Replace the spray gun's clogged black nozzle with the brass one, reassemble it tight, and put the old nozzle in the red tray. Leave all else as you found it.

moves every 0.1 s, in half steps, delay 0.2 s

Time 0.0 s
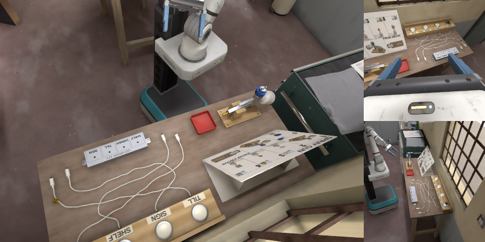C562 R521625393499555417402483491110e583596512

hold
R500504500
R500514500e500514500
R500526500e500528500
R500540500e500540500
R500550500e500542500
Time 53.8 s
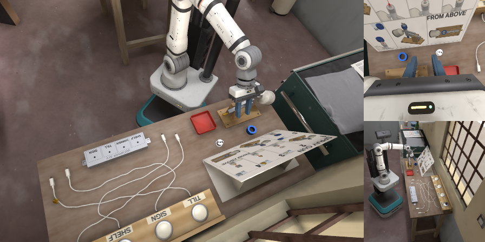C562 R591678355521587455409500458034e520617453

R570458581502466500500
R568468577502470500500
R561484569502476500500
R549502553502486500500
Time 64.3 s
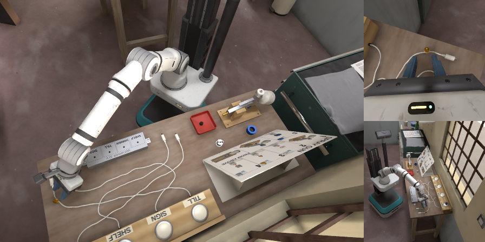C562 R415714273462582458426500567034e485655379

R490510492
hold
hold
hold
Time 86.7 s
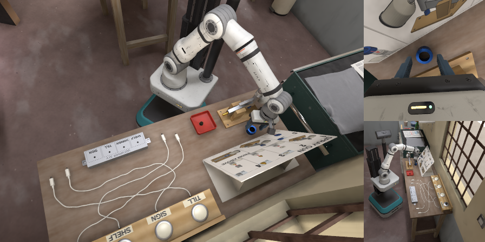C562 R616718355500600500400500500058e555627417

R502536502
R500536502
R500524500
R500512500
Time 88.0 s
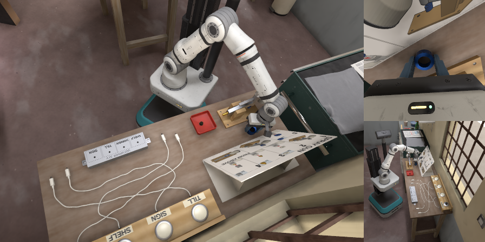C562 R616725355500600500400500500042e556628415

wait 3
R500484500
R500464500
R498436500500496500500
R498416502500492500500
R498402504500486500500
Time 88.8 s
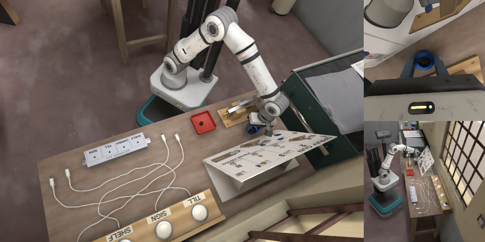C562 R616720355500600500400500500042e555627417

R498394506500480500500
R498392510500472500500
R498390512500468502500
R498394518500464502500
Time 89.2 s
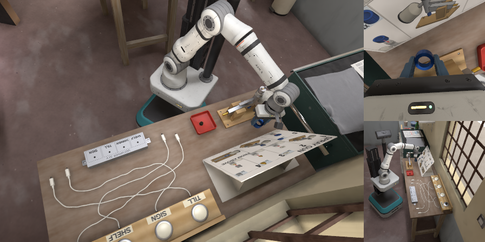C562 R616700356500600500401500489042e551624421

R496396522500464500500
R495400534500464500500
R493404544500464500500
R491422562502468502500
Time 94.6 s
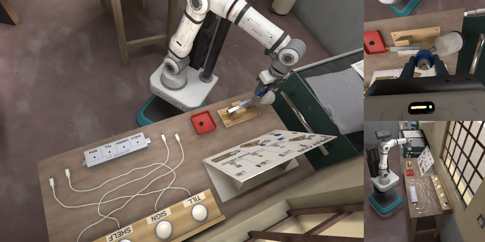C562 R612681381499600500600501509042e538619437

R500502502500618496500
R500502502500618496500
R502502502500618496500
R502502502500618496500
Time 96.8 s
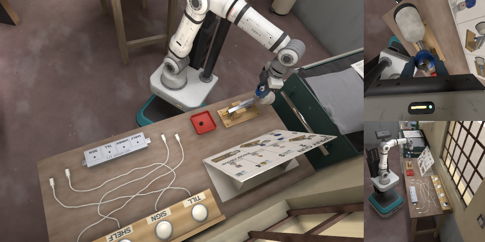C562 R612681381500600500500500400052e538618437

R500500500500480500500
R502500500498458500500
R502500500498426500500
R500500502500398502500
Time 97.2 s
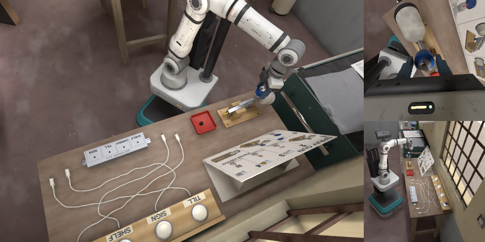C562 R612681381500600500509500400052e538618437

R500500500500382502500
R500500500500378502500
R500500500500378502500
R500500500500378502500
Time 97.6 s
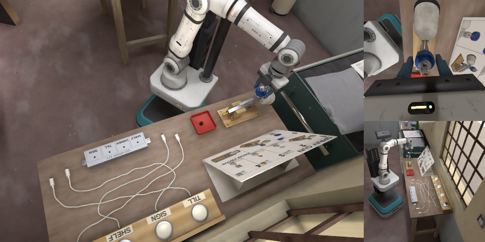C562 R613681382500600500579500439052e538618437

R500500500500380502500
R500498500498380502500
R500498500498378500500
R500500500500378502500
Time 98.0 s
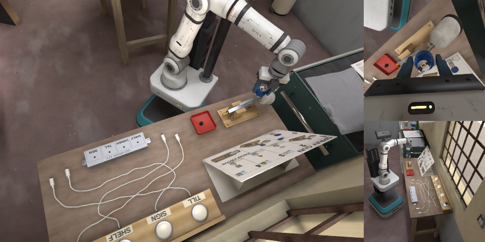C562 R613681382500600500598500519052e538619437

R498500500500378502500
R500500500500378502500
R500498500500378502500
R500500500500380502500
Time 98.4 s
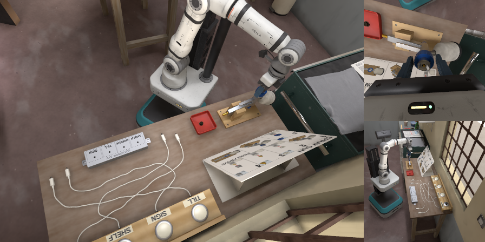C562 R613681382500600500549500587052e538618437

R500500500498380502500
R498500500498378500500
R500498500500378502500
R500500500500378502500
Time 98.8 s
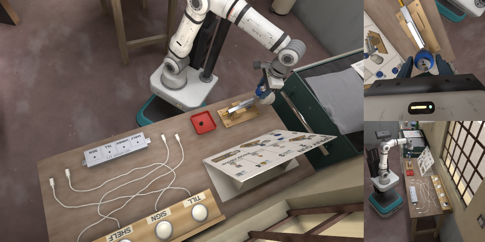C562 R612681382500600500467500594052e538618438

R500500500500378502500
R500500500498380500500
R500500498498398500500
R500500500500422502480
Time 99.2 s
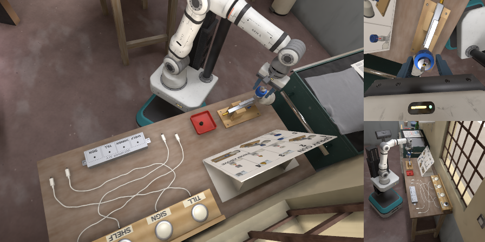C562 R613681381500600500407500537052e538618437

R500498500500456502500
R500500500500482500500
hold
hold
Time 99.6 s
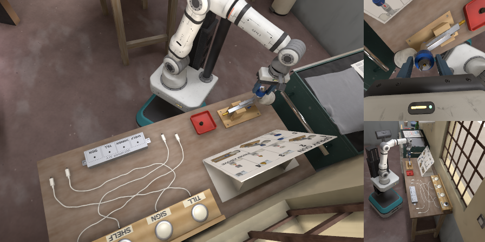C562 R613681381500600500400500501044e538618437

hold
R500500500500502500500
R500500500500520500500
R500500500500544500500
R500500500500576498500
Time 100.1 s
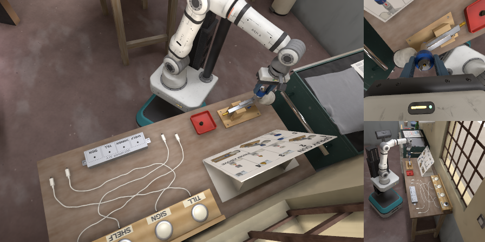C562 R613681381500600500400500502042e538618437

R500500500500602498500
R500500500500618498500
R500500500500622498500
R500500500500622496500
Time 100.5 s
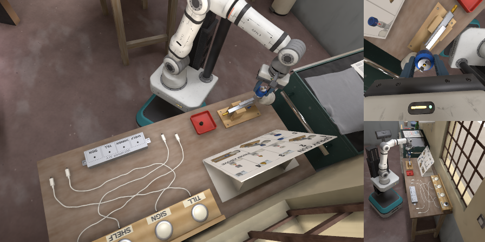C562 R613681381499600500424499565042e538619437

R500500500500620496500
R500500500500620498500
R500500500500622498500
R500500500500622498500
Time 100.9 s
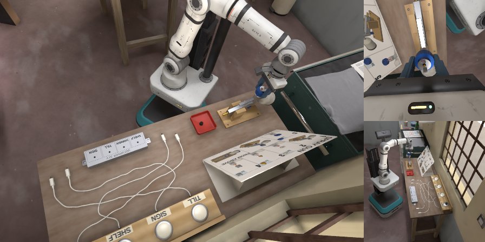C562 R613681381500600500498500600042e538619437

R500500502500622498500
R500500502500622498500
R500500502500622498500
R500500502500622498500
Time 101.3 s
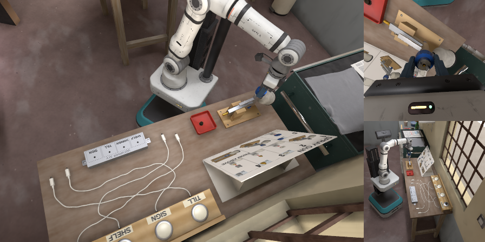C562 R613681381500600500575500566042e538618437

R500500502502622496500
R500500502502622496500
R500500502500622496500
R500500502500620496500
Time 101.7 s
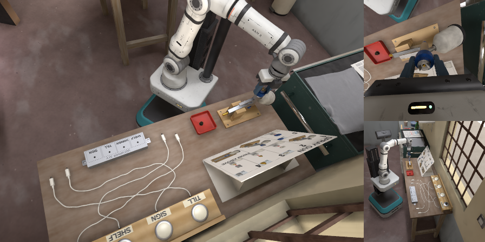C562 R612681381499600500600501497042e538619437

R500500502500620496500
R500500502500622496500
R500500502500620498500
R500500500500602498500
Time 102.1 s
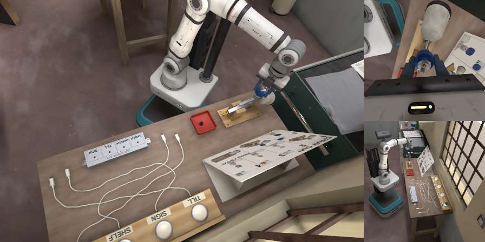C562 R612681381499600501564501423042e538619437

R500500500498578498500
R500500500498546498500
hold
R500500500500504500500
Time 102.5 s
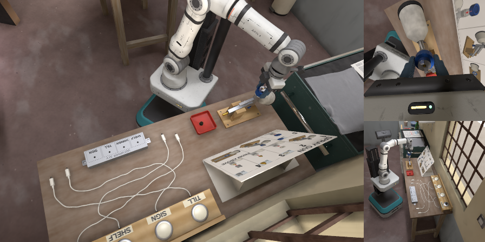C562 R612682381500600500501501400042e538619437

hold
hold
R500500500498500500514
R500500500498500500510
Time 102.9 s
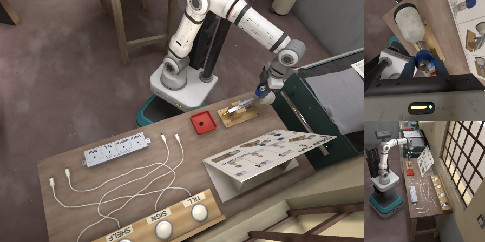C562 R612682381500600501500501400042e538619437

hold
R500500500500500500500
R500500500500498500500
R500500500500480500500
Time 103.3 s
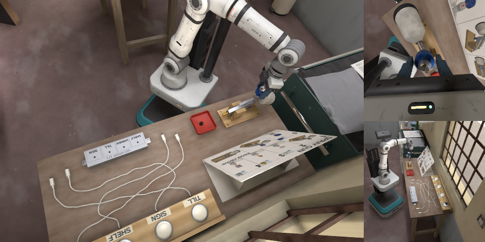C562 R612682381500600500500500400052e538618437

R500498500500456500500
R500498500500424502500
R500500500500398502500
R500500500500384502500
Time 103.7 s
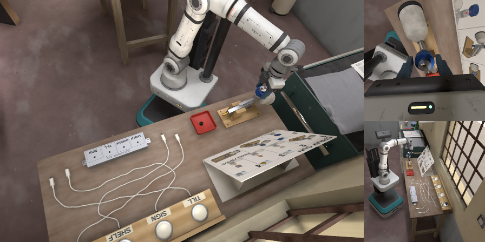C562 R612681381500600500528500404052e538618437

R500500500500380500500
R500500500500378500500
R500500500498378502500
R500500500498378502500
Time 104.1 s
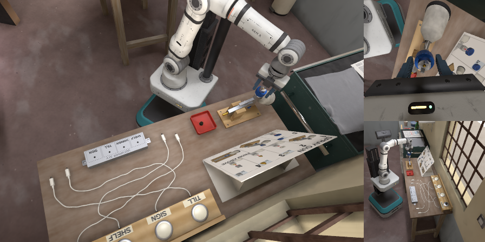C562 R613682381500600500594500467052e538618437

R500500500500378502500
R500500500500380502500
R500500500500380502500
R500498502498378502500
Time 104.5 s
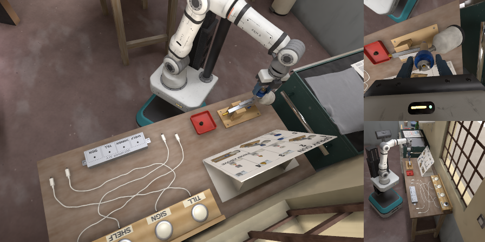C562 R613682381500600500592500540052e538618437

R500500500500378502500
R500500500500378502500
R500500498500380502500
R500498500498378502500
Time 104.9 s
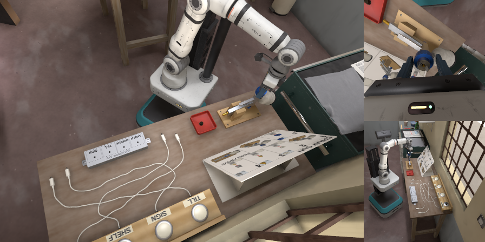C562 R613682381500600500520500598052e538619437

R498500500498378502500
R498500500500378502500
R500500500500380502500
R502500500500380500500
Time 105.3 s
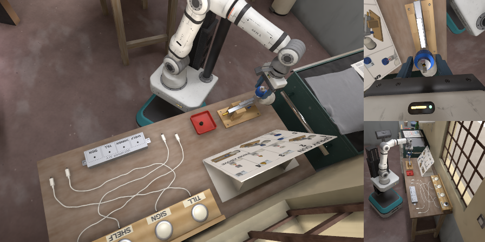C562 R612682382500600500447500585052e538618437

R500500500500380500500
R498498500500398502500
R500498500498422502480
R500500500498454500500
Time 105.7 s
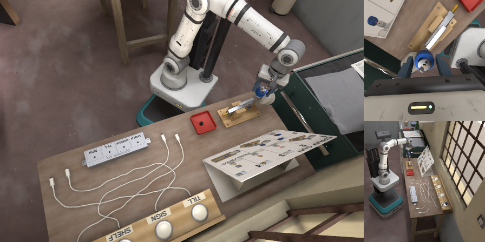C562 R612681382500600500401500514052e538619437

R500500500
R500500500500496500500
hold
hold
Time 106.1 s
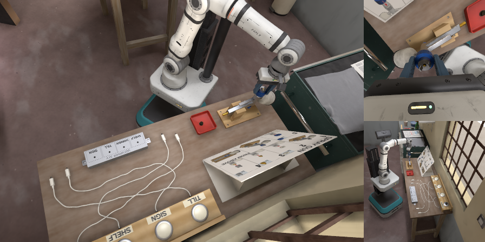C562 R613682381500600500400500500042e538618437

R500500500500502500500
R500500500500520500500
R500500500502544500500
R500500500502576498500
R500500500500602498500
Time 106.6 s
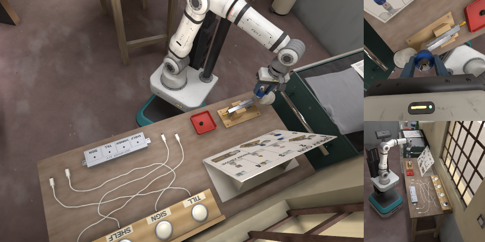C562 R613682381500600500401500514042e538618437

R500500500500618498500
R500500500500622498500
R500500500500622498500
R500500500500622498500
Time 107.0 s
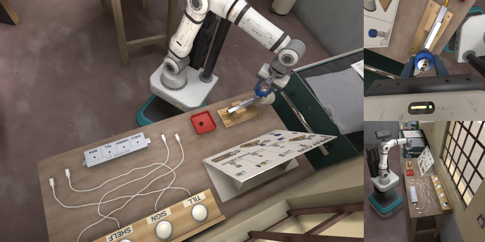C562 R613682381500600500431500572042e538619437

R500500500500622498500
R500500500500622498500
R500500500500620498500
R500500502500620498500
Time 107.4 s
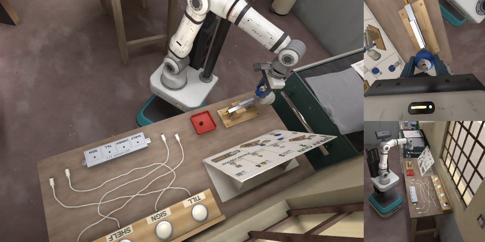C562 R613682381499600500510500600042e538619437

R500500502500622498500
R500500502500622498500
R500500502500622496500
R500500502500622496500
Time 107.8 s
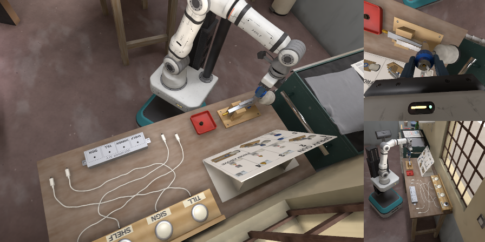C562 R613682381499600500587501549042e538619437

R500500502500622496500
R500500502502622496500
R500500502500622496500
R500500502500622496500
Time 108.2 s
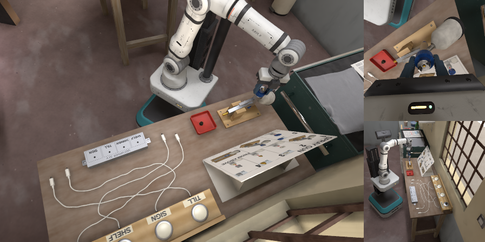C562 R612682381499600500597501476042e538619437

R500500502500620498500
R500500502500620496500
R500500502500602498500
R500500502500578498500
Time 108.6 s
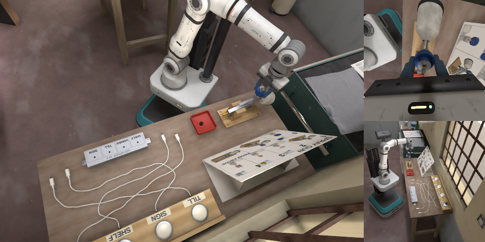C562 R612682381499600500546501411042e538619437

R500500502500546500500
hold
R500500500500504500500
hold
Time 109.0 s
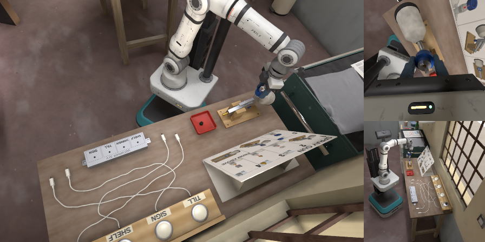C562 R612682381500600500500500400042e538619437

R500500500500500500515
R500500500500498500511
hold
hold
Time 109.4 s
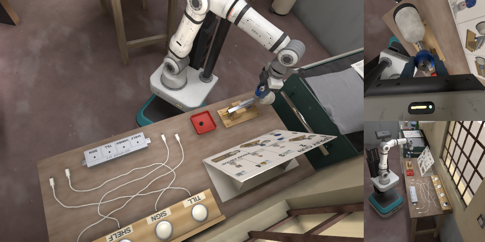C562 R612682381500600500499500400045e538619437

hold
R500500500500482500500
R500500500500456500500
R500500500498424500500
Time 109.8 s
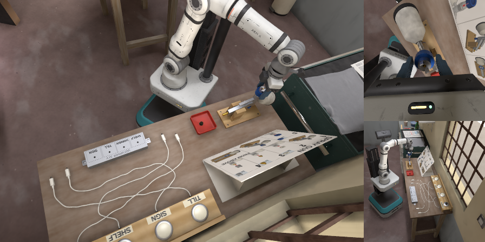C562 R612682381500600500504500400053e538619437

R500500500498398502500
R500498502500382502500
R500500500500378502500
R500500500500378502500
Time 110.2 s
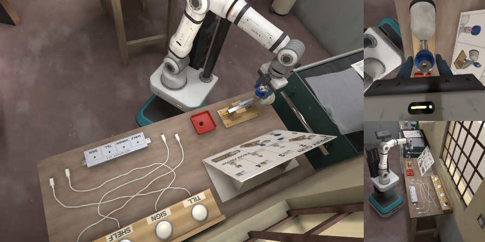C562 R613682382500600500564500423053e538618437

R500500500500380502500
R500500500500380502500
R500500500500378502500
R500498500500378502500
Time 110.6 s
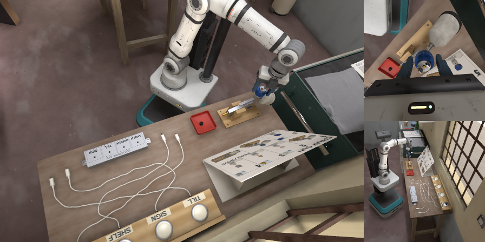C562 R612682382500600500600500508053e538619437

R500500500500378502500
R500500500500380500500
R500500500500378500500
R500498500498378502500
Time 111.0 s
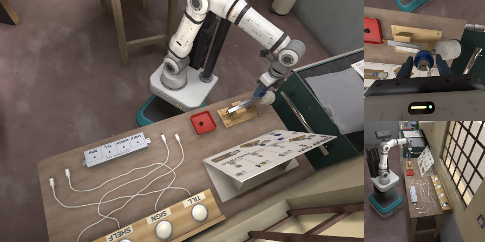C562 R613682382500600500559500581053e538619437

R500500500498378502500
R500500500500380502500
R500500500500380502500
R500500500500378502500
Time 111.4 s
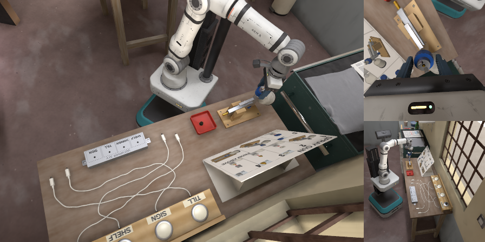C562 R613682382500600500488500599053e538619437

R500498500498378500500
R500500498498378500500
R498500500500380502500
R500500500500398502500
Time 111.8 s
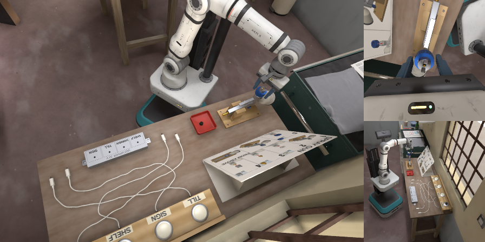C562 R613682381500600500411500546053e538618437

R500500500500422502480
R500500500500454500500
hold
hold
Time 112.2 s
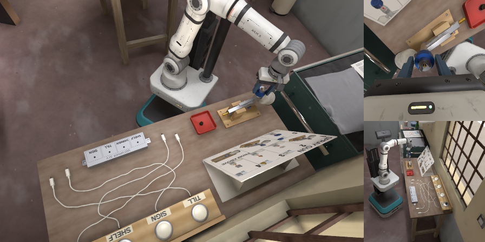C562 R612682382500600500400500502042e538619437

hold
R500500500500520500500
R500500500500544498500
R500500500500574498500
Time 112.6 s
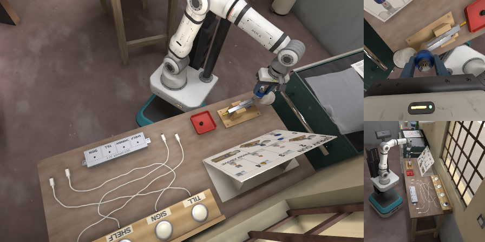C562 R613682382500600500400500509042e538619437

R500500500500600498500
R500500500500614498500
R500500500500618498500
R500500500500618498500
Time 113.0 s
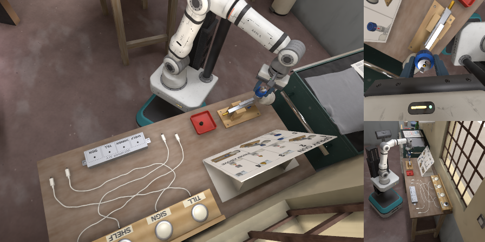C562 R613682381499600501423499563042e538619437

R500500500500620498500
R500500500498620498500
R500500500498618498500
R500500500500618498500
